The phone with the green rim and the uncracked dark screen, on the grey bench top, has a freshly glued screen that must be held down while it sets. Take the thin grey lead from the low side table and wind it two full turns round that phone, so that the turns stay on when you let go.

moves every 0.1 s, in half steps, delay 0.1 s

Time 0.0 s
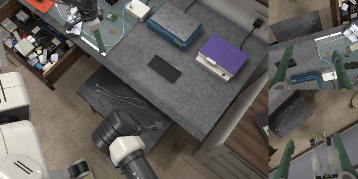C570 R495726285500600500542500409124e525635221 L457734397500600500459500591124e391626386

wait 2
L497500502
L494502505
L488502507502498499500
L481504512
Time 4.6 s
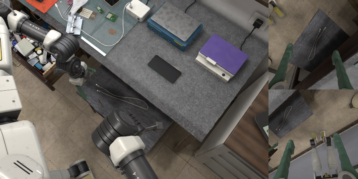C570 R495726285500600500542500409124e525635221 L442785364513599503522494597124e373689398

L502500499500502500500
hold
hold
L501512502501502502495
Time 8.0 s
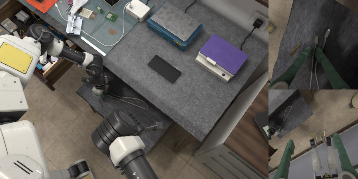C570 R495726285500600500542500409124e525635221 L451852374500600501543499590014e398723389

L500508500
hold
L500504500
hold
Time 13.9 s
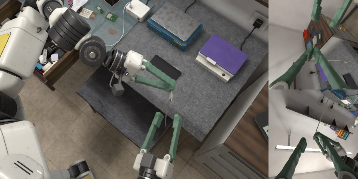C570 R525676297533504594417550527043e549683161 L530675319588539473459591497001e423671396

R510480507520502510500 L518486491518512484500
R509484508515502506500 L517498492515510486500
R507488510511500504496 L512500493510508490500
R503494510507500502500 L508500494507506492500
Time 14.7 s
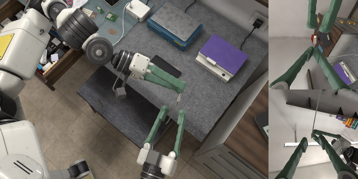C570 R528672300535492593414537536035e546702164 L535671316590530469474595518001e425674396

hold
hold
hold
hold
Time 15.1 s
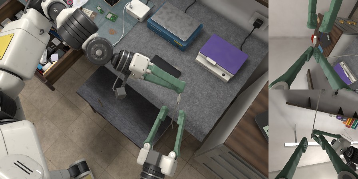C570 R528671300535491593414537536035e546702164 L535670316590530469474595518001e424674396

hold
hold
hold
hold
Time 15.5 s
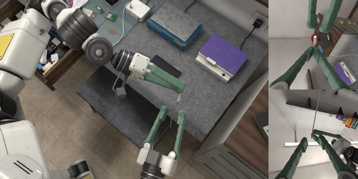C570 R528672300535491593414537536035e546702164 L535670316590530469474595518001e424674396

hold
hold
hold
hold
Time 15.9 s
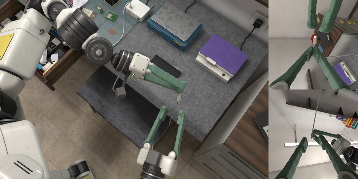C570 R528672300535491593414537536035e546702164 L535670316590530469474595518001e424674396

hold
hold
hold
hold
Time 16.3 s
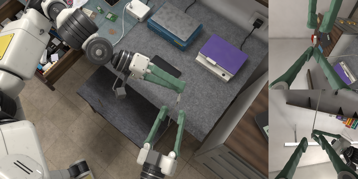C570 R528672300535491593414537536035e546702164 L535670316590530469474595518001e424674396

hold
hold
hold
hold
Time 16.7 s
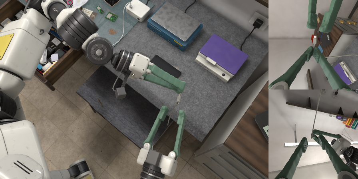C570 R528672300535491593414537536035e546702164 L535670316590530469474595518001e424674396

R504500509500500500497e504492502
R509498518500500500491e502492513
R514496535e503494528
R518496544500500500489
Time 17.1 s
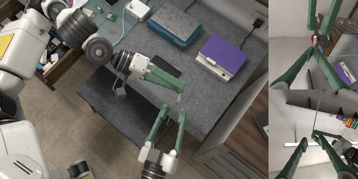C570 R529671301535491593414537536035e547701165 L535670316590530469474595518001e424674396

R517496539
R511496527
R504498512
hold
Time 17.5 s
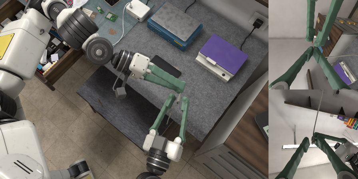C570 R532670309535491593414537535024e547700171 L535671316590530469474595518001e425674396

hold
R500502500500500500476
hold
R500500500
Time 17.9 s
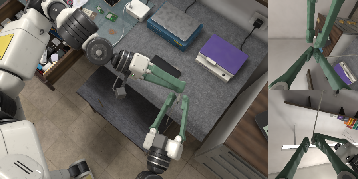C570 R532671310535491593414537535019e547700172 L535670316590530469474595518001e424674396

hold
hold
hold
hold
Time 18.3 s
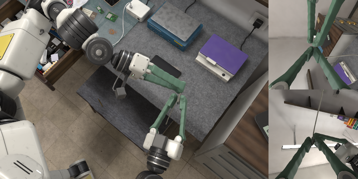C570 R532670310535491593414537535010e547700172 L535670316590530469474595518001e425674396

hold
L500500500501500502513
hold
hold
hold
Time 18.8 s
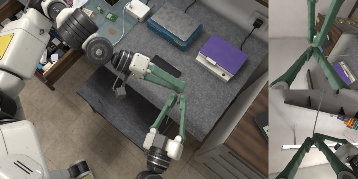C570 R532670310535491593414537536009e547700172 L535670316590531469474595519006e425673396

hold
hold
L494498502500500500505
L484494505
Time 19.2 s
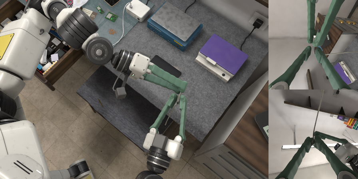C570 R532670310535491593414537535009e547700172 L535670316590531469474595519014e425673396

R502500499 L468496517498498504514
R503500500 L453504533496496511500
R504500499499500498500 L461528547490490523516
R504500499 L488562557483486538500
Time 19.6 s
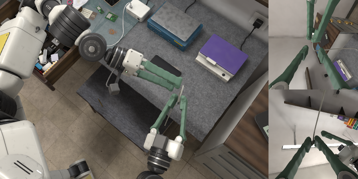C570 R533671310535491593414537535009e547700171 L529670319589534470470594517033e419672397

R507500500498498497500 L512586559479482549511
R510498500496496495500 L522594561479478551500
R509494498496496495500 L519592561482476549510e533488490
R506490498495496494500 L516590561483474548500e530472490
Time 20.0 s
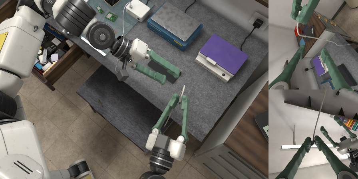C570 R534670310533492594415540534009e547698170 L529686332578556474441581498051e419671397

R504490499494496492500 L516590561485470546510e528454487
R507496500494496492500 L516590561488468547500e535446481
R509498498493494490500 L517588562491468544510e542446476
R509502498490494490500 L517590562494466545500e554450469
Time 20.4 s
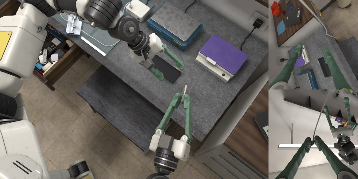C570 R535668309530494595416546530009e548693167 L532706345559578480420555476069e426663394

R507498500489494488500 L516588561495464544510e564446459
R506502498490492487500 L513590560497462542500e573450450
R506504498489492486500 L514586562500460540510e582466443
R506504498489492486500 L516586561503462540500e594480431
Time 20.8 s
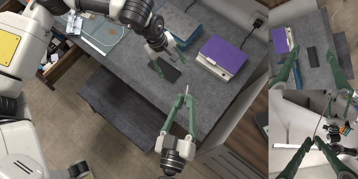C570 R537669309525498597419555522009e549688164 L536725358535593488416525452086e439653386

R504502499488492487500 L515584556505464536509e599492422
R503504500488492487500 L513580550507468532500e597510419
R500502500489492486500 L510578543508472527500e591524415
R502502499489492486500 L507582530507480520500
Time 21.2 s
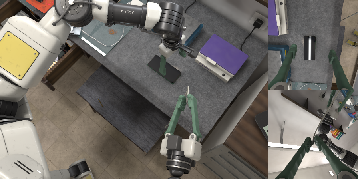C570 R538669309520504598424564513009e549682162 L539742371511599496428505431103e459651370

R504502499489492486500 L506584518504488512500
R503502500490494487500 L502570509502494506500
R500502500490494487500 L500546503
R499502498490494487500 L499520498
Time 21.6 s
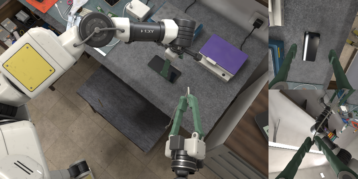C570 R538670309515510598431572503009e549678161 L540758375500600499436499423103e471661360

R499502498492494489500
R500500500493494490500
R503502500492494493500
R501502502494496495500
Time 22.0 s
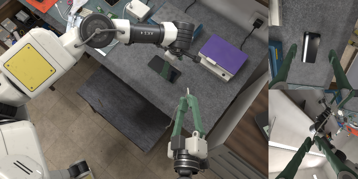C570 R538670309512515598438578496009e549675161 L540761375500600500436500424103e471662360

R500500500495498494500
R500500500496498495500 L500500500
R502500499496498495500
hold
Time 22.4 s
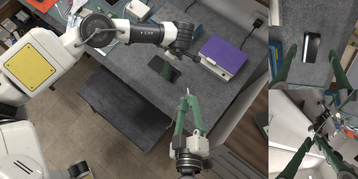C570 R538671309510518598441580491009e549672161 L540761375500600500436500424103e471662360

R500500500499498498500
hold
R500500500
hold
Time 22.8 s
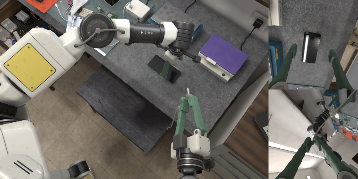C570 R539671309509519598442581490009e549672161 L540761375500600500436500424103e471662360

hold
hold
hold
L503510500
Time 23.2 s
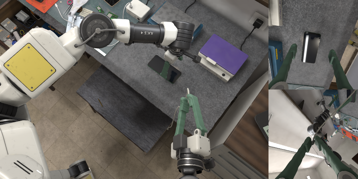C570 R539671309509519598442581490009e549672161 L540761375500600500436500424103e471662360

L504524502500500500495
L507546502
L510562503500500500492
L510568503
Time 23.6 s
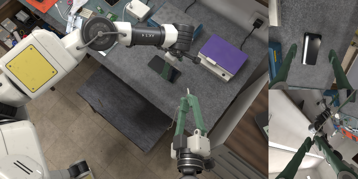C570 R539671309509519598442581490009e549672161 L541766376500600500436500423102e472666359

L508560504
L506548501
L503540500
L503532500
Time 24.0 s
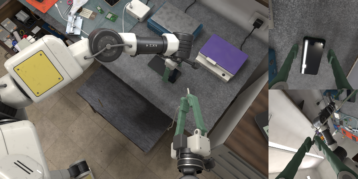C570 R539671309509519598442581490009e549672161 L542779376500600499436499424095e475676355

L500526500
hold
L500508500
hold
